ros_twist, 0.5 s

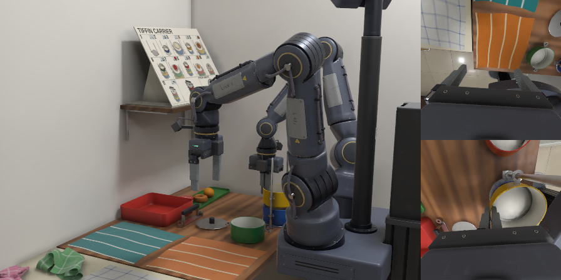R 348 -212 108, 0 1 -100, -100 3 0, 3. L 339 236 247, 0 0 -100, 0 -100 0, 110. Base. Camera -339 1480 625, 46 -87 -18, -88 -47 1

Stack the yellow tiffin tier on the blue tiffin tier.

right_twist: {linear: {x: 0.001, y: 0.000, z: -0.015}, angular: {x: -0.01, y: 0.01, z: 0.00}}
right_gripper: {position: 0.000}
left_twist: {linear: {x: 0.000, y: 0.000, z: 0.000}, angular: {x: 0.00, y: 0.00, z: 0.00}}
left_gripper: {position: 0.110}
cmd_vel: {linear: {x: 0.000, y: 0.000}, angular: {z: 0.000}}
